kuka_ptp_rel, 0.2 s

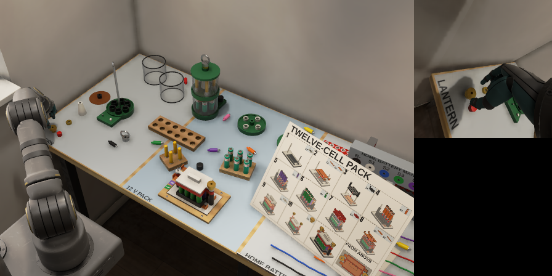R joints -56 54 -2 71 -35 24 54, 432 479 872, 0 0 -100, 87 50 0, 24, tips 13 14 104, 13 65 105, 5 37 63. Torso joints 566. Base. Camera -319 -709 2029, 60 40 -69, 56 -83 0

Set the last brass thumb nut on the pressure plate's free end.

PTP_REL {A1 -0.45, A2 0.99, A3 -0.68, A4 0.06, A5 -0.27, A6 -0.99, A7 0.86}
GRIP(23.7)
